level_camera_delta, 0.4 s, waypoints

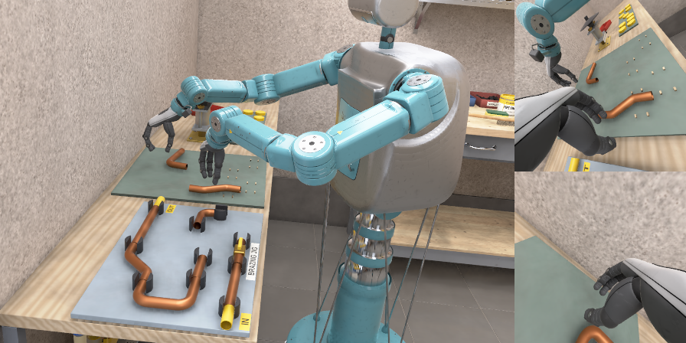R -272 544 1509, 0 100 0, -99 0 13, 36, tips 15 21 124, 24 72 125, 6 72 125. L -87 544 1300, 0 100 -1, 50 -1 -87, 36, tips 15 -21 125, 24 -72 126, 7 -73 126. Base. Camera 634, 3 37 93, 100 -8 0

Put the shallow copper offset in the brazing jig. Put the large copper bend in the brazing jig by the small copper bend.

R500500499500500500500t500500500i500500500m500500500 L500500499500500500501t500500500i500501500m500500500 B481481445
